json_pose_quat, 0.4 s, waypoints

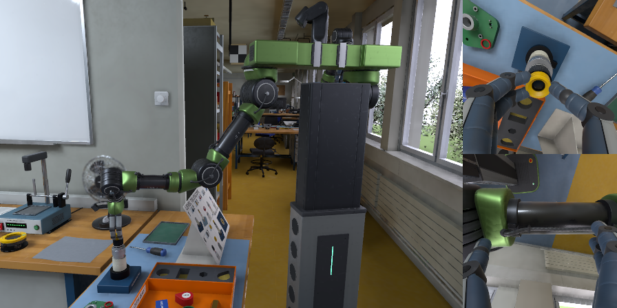R 236 -246 1625, 0 0 -100, 100 0 0, 126, tips 0 -75 145, 12 74 147, -12 74 147. L 21 775 1043, 0 0 -100, 100 5 0, 22, tips 0 20 144, 12 -20 146, -12 -19 146. Base. Camera -1138 555 1558, 97 -18 -18, -18 -98 1
{"right": {"position": [0.236, -0.246, 1.625], "rotation": [0.000, -0.707, -0.707, 0.001], "gripper": 0.126, "thumb": [0.000, -0.075, 0.145], "index": [0.012, 0.074, 0.147], "middle": [-0.012, 0.074, 0.147]}, "left": {"position": [0.021, 0.775, 1.043], "rotation": [0.002, -0.690, -0.724, 0.000], "gripper": 0.022, "thumb": [0.000, 0.020, 0.144], "index": [0.012, -0.020, 0.146], "middle": [-0.012, -0.019, 0.146]}, "base": [0.000, 0.000, 0.000]}

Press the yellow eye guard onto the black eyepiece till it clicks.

{"right": {"position": [0.236, -0.243, 1.626], "thumb": [0.000, -0.074, 0.146]}, "left": {"position": [0.021, 0.774, 1.047], "rotation": [-0.002, -0.690, -0.724, 0.000], "gripper": 0.007, "thumb": [0.000, -0.009, 0.130], "index": [0.012, 0.004, 0.136], "middle": [-0.012, 0.005, 0.136]}}
